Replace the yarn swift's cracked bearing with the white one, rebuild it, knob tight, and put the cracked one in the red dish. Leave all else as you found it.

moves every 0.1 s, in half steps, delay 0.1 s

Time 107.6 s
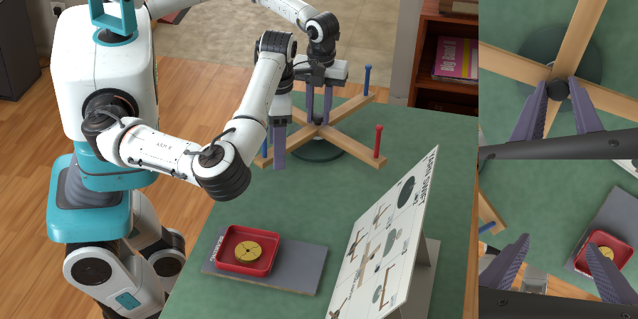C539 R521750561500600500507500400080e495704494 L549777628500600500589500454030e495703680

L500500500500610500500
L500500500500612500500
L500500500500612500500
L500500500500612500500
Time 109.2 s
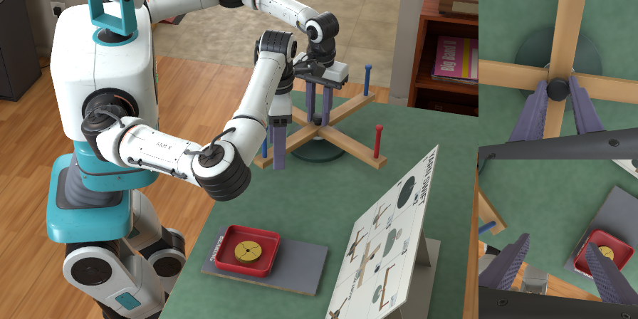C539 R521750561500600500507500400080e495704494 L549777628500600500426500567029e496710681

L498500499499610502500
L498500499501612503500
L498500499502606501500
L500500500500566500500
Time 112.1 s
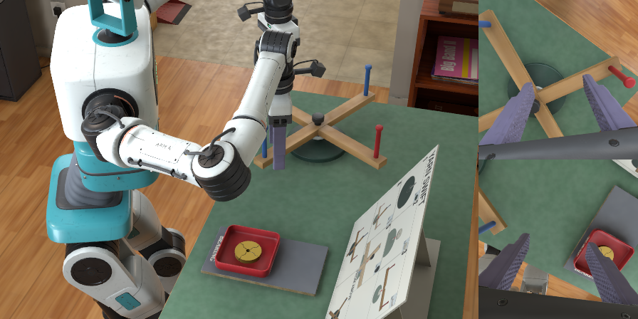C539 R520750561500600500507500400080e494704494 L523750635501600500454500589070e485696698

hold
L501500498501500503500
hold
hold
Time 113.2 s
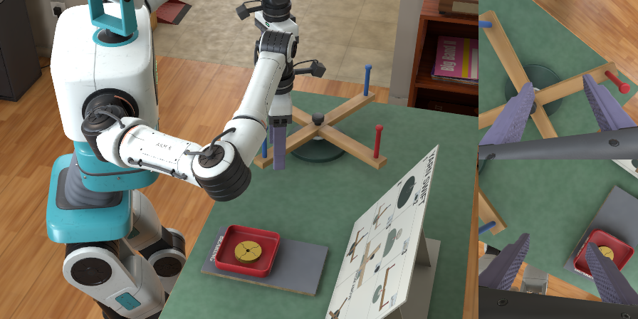C539 R521750561500600500507500400080e495704494 L522750635500600500452500588070e485695698

done
